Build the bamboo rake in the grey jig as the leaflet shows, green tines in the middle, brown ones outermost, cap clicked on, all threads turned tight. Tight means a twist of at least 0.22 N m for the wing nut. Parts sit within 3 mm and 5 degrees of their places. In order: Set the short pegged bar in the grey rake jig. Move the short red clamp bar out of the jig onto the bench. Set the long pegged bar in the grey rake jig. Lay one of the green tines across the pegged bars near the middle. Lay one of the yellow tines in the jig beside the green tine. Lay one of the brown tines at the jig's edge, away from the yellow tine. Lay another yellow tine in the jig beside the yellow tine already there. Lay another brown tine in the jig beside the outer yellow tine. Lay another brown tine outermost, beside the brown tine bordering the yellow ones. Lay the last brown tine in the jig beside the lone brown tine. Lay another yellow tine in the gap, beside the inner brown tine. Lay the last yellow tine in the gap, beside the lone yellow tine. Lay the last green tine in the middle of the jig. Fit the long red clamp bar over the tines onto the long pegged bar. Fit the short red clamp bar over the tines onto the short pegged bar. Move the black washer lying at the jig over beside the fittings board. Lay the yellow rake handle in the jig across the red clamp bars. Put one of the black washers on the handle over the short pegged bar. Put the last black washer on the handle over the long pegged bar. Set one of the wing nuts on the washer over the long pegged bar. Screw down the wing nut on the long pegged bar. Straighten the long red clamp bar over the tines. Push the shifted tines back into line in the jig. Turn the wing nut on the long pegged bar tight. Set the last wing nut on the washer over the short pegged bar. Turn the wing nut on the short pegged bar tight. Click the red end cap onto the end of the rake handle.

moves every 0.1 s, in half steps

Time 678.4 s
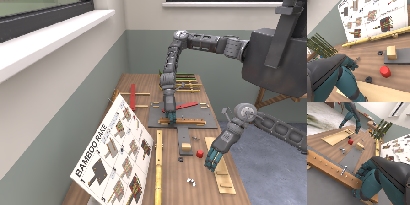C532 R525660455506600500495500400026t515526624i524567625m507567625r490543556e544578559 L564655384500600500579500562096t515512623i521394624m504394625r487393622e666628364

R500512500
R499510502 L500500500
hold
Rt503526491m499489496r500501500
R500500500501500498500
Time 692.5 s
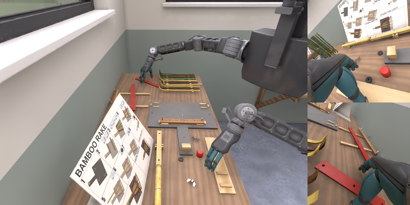C532 R486661588500600500437500422096t515488623i524605625m506606626r490540566e584593596 L564655384500600500579500562096t515512623i521394624m504394625r487393622e666628364

Re497488501
Re493476501
Re491470500
Re494470499
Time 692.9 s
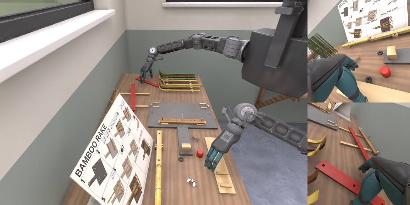C532 R486661588500600500437500422096t515488623i524605625m506606626r490540566e583589596 L564655384499600500579500562096t515512623i521394624m504394625r487393622e666628364

Re492472498
Re492476498
Re490476497
Re490476497
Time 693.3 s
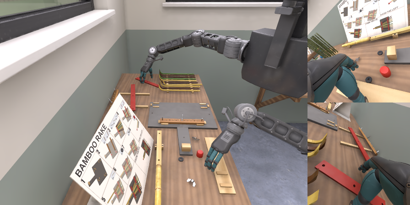C532 R486661588500600500437500422096t515488623i524605625m506606626r490540566e582584596 L564655384500600500579500562096t515512623i521394624m504394625r487393622e666628364

R500500500e492474498
Re494474495
Re491476495 Le498498499
Re488474492
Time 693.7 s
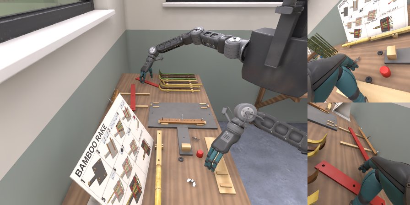C532 R486661588500600500437500422096t515488623i524605625m506606626r490540566e580580595 L564655384500600500579500562096t515512623i521394624m504394625r487393622e666628364

Re488476492
Re490482493
Re490482493
hold
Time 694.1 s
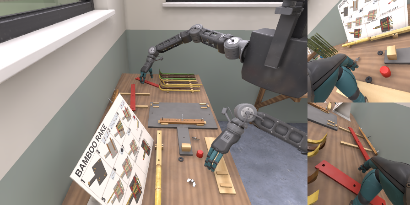C532 R486661588500600500437500422096t515488623i524605625m506606626r490540566e577575594 L564655384500600500579500562096t515512623i521394624m504394625r487393622e666628364

hold
hold
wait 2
R498488499t500517502i500488501m500488500
R496474494501498503500
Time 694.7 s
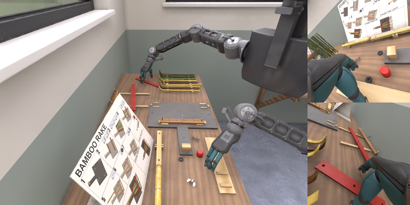C532 R486661588500600500437500422095t515492624i523601626m506603626r490540566e577575594 L564655384500600500579500562096t515512623i521394624m504394625r487393622e666628364

R486460475502494505500t500514501i500489500m500489500e512498506
R473454452504490509500t500510500i500490500m500489500e505498503
R457458426504484513500t499511500i500489500m500489500
R448470413504480518500t499512500i500490500m500488500
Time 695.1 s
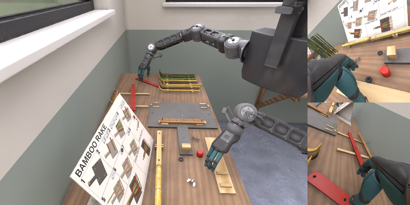C532 R481652580494600502442498418061t515510625i523585626m506586626r490540566e578574594 L564655384500600500579500562096t515512623i521394624m504394625r487393622e666628364

R443484404506478519500t500510500i500490500m500488500
R443492404508478520500t500509500i500488500m500488500
R444498402506478519500t500509500i500488500m500487500
R443500404505478521500t500510500i500491500m500488500
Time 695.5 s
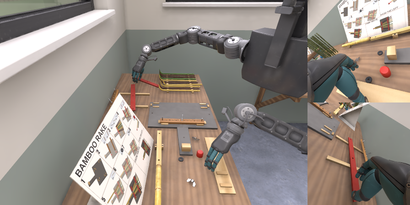C532 R468650560480598505456496410033t515522625i523571626m506571626r490540566e570578589 L564655384500600500579500562096t515512623i521394624m504394625r487393622e666628364

R443500406505478521500t500505499i500493499m500494499
R444502407507476522500t500505499m500497499
R443502404507478522500t500504499i500497499m500498499r500500499
R443502404505478521500t500502500i500499500m500499500r501500500
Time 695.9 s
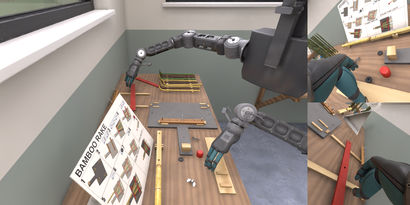C532 R456650541465594505472495404019t515530624i523564625m506564625r490540566e560583581 L564655384500600500579500562096t515512623i521394624m504394625r487393622e666628364

R443500404506478519500t501503499i500499500m500498499r500500499
R443502406508478520500t500498500i500502500m500501500r500500501
R443504406507478522500t500504500i500499500m500498500r500500499
R444504407505478521500t501508498i500496499m500496499r500500497
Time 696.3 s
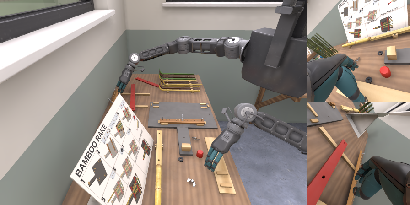C532 R443650521452588503488497401017t515531624i523564625m506563625r490540566e550590568 L564655384500600500579500562096t515512623i521394624m504394625r487393622e666628364

R451506416506480519500t501512496i499494498m500494498
R456508428505482516500t500496501i500501501m500502501r500500502
R469512451503488511500
R481512470502494505500
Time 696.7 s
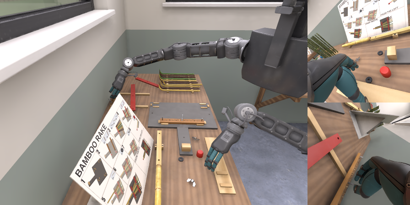C532 R434652506443582499501500400013t515534624i523562625m506562625r490540566e543595553 L564655384500600500579500562096t515512623i521394624m504394625r487393622e666628364

R492508489503498504500
hold
hold
R502500501
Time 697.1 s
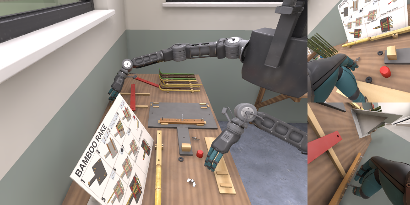C532 R432653505442581499502501400017t515531624i523563626m506563625r490540566e542596551 L564655384500600500579500562096t515512623i521394624m504394625r487393622e666628364

hold
hold
R493508501498500499500
R487516500
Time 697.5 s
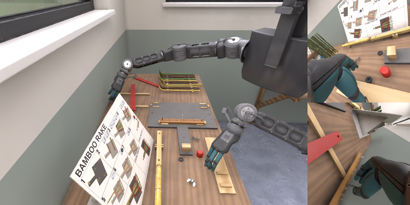C532 R432653505442581499502500400017t515531624i523563626m506563625r490540566e542596550 L564655384500600500579500562096t515512623i521394624m504394625r487393622e666628364

R483522498
R484520496497498501500
R490514497
R497506501500500500500
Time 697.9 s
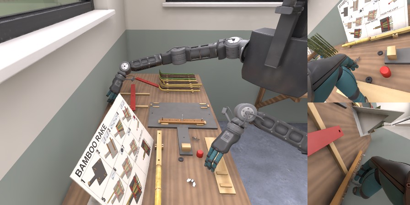C532 R429657504442581497503499400017t515531624i523563626m506563625r490540566e540599542 L564655384500600500579500562096t515512623i521394624m504394625r487393622e666628364

hold
Rt500505500i500494500m500495500
hold
Rt500505500i500493500m500495500
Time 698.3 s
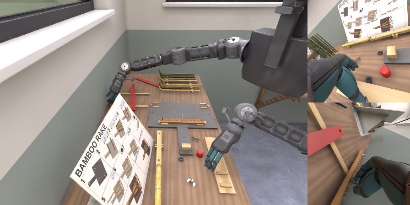C532 R429657504442581498503499400010t515534624i524559626m506559625r490540566e540599542 L564655384500600500579500562096t515512623i521394624m504394625r487393622e666628364

Rt500504500i500494500m500495500
Rt500504500i500494500m500495500
Rt500504500i500499499m500495500
R500500500t500502499i500496498m500499499
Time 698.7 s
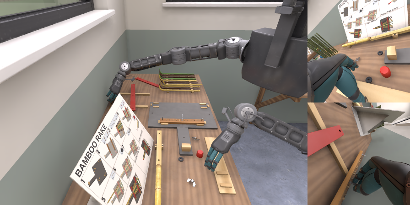C532 R429657504442581498503499400002t515537625i524554626m506554626r490540566e540599542 L564655384500600500579500562096t515512623i521394624m504394625r487393622e666628364

Rt500507497i499495498m500498498r500500498
Rr500500497
Rr500500497
Rr500500497
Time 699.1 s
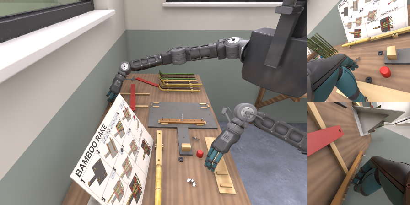C532 R429657504442581498503499400001t515537624i524553626m506554625r490541564e540599542 L564655384500600500579500562096t515512623i521394624m504394625r487393622e666628364

hold
Rr500500497
R500498500
R504490500
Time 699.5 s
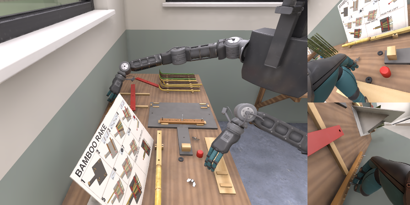C532 R429657504442581498503499400001t515538624i524553626m506554625r490541560e540599542 L564655384500600500579500562096t515512623i521394624m504394625r487393622e666628364

R511478501t501505499m500499500r500501499
R515466505i499497499
R519458512499502502500i500499500m500498499r500501500
R528466528500504504500t500501500i500499500r500500501
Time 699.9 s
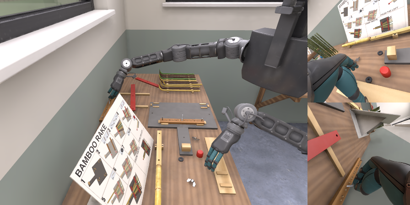C532 R432651505442581498502499400000t515541623i523551625m506553625r490542559e542596551 L564655384499600500579500562096t515512623i521394624m504394625r487393622e666628364

R537482546501506507500t500502499
R543496556500506509500i499497499m500499500
R542504555499508511500t500503499r500500499
R535516547498506508500
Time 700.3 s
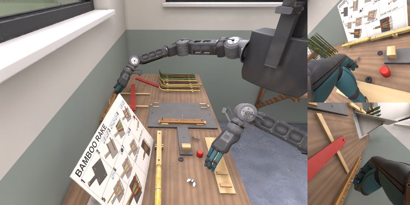C532 R440648516437577502497500400000t515541623i523550625m506552624r490541560e551592569 L564655384500600500579500562096t515512623i521394624m504394625r487393622e666628364

R525526535499504506500
R511530517t501501500i500499500
R504528505
R500518500t500498500i500502500m500503500r500500502
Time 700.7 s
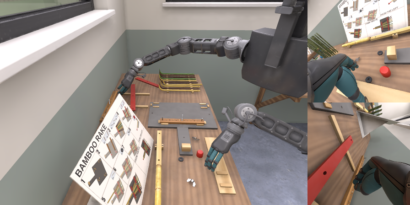C532 R443654520434575502496499400000t515541624i524550626m506552624r490541559e554591573 L564655384500600500579500562096t515512623i521394624m504394625r487393622e666628364

Rt500494500i501510501m500508500r500499505
Rt500490501i501512500m500510501r500499506
Ri500510500m500508501
Rr500500502
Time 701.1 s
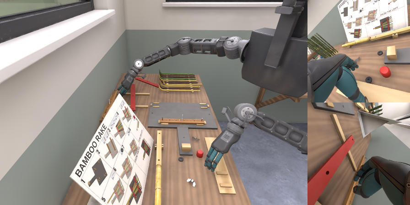C532 R443655520434575502496499400015t515532624i524561626m506562625r490540565e554591573 L564655384500600500579500562096t515512623i521394624m504394625r487393622e666628364

hold
hold
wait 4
R504494500
R510488498
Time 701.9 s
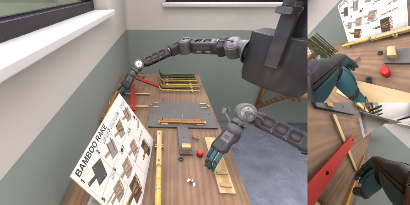C532 R444654520435576502496499400018t515530625i524563626m506563625r490540566e554591573 L564655384500600500579500562096t515512623i521394624m504394625r487393622e666628364

R515482501
R520480501
R518480500
R513484500
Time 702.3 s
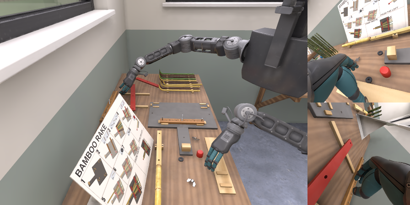C532 R447650520434575502496499400018t515530625i524563626m506563625r490540566e556588577 L564655384500600500579500562096t515512623i521394624m504394625r487393622e666628364

hold
hold
R501500498
hold
